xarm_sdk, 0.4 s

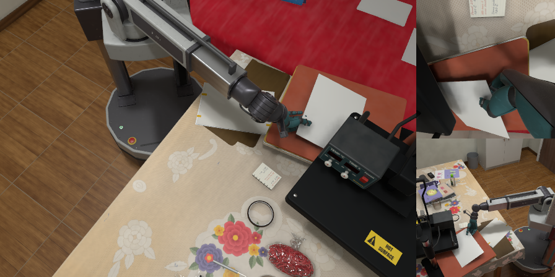R 580 520 120, 4 98 -17, -13 -16 -98, 0, tips 16 45 121, 22 54 121, 7 55 122, -13 55 119, -28 53 107. Camera 1015 82 1014, -44 10 -89, 20 98 0
arm.set_servo_cartesian([580.3, 519.9, 120.1, -99.9, 7.0, -3.8])
arm.set_gripper_position(0)
arm.move_thumb(15.6, 44.7, 120.9)
arm.move_index(21.6, 54.1, 120.9)
arm.move_middle(7.2, 54.8, 122.4)
arm.move_ring(-12.8, 55.0, 119.2)
arm.move_little(-27.9, 52.8, 106.5)

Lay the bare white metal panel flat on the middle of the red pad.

arm.set_servo_cartesian([573.8, 537.7, 116.4, -106.3, 7.2, -3.7])
arm.set_gripper_position(4)
arm.move_thumb(18.6, 81.8, 94.8)
arm.move_index(19.2, 30.6, 109.0)
arm.move_middle(5.3, 40.9, 115.5)
arm.move_ring(-10.9, 46.5, 115.4)
arm.move_little(-27.8, 52.7, 106.5)
